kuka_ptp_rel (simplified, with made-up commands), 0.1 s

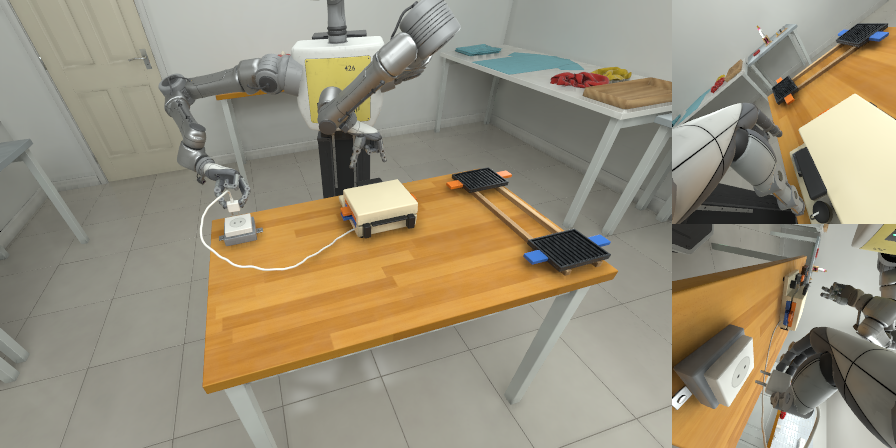R joints -23 82 2 131 135 -25 -144, 457 -335 919, 86 28 -43, -31 95 0, 30, tips 15 28 134, 26 74 135, 7 74 135, -11 47 60. L joints 112 27 -110 124 -62 79 31, 299 95 969, -1 2 -100, 35 -94 -2, 67, tips 9 6 134, 16 -107 136, 7 -47 80, -11 -43 71. Torso joints 712. Base. Camera 1296 59 1475, -79 -7 -61, -5 100 -6

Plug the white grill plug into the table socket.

R: PTP_REL {A1 0.16, A2 -1.01, A3 -0.57, A4 -0.33, A5 -1.08, A6 -0.44, A7 0.02}
R: GRIP(15.3)
L: PTP_REL {A1 -0.14, A2 -0.13, A3 -0.11, A4 -0.06, A5 -0.16, A6 -0.11, A7 0.07}
L: GRIP(67.3)
SET_torso({t1 1.5})
